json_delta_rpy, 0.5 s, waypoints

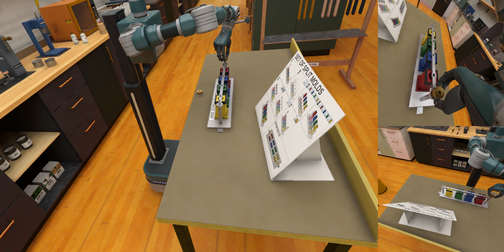R 446 76 1000, 0 0 -100, -40 -92 0, 25, tips 14 27 124, 24 67 125, 7 68 124, -10 43 56, -22 41 51. Base. Camera 592 -1074 1481, -27 73 -62, 96 23 -14

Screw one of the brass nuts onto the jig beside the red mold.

{"arm": {"position": {"x": 0.3, "y": -0.5, "z": -11.0}, "rotation": {"roll": 0.0, "pitch": 0.1, "yaw": -3.5}, "grip": 0.11, "thumb": {"thumb_x": 1.0, "thumb_y": 12.0, "thumb_z": -3.0}, "index": {"index_x": -1.8, "index_y": -6.5, "index_z": -1.0}, "middle": {"middle_x": -0.2, "middle_y": -5.5, "middle_z": -1.8}, "ring": {"ring_x": -0.2, "ring_y": -0.2, "ring_z": 0.0}, "little": {"little_x": 0.4, "little_y": 0.0, "little_z": 0.1}}, "base": {"forward": 0.0, "left": -0.1, "turn_left": 0.0}}
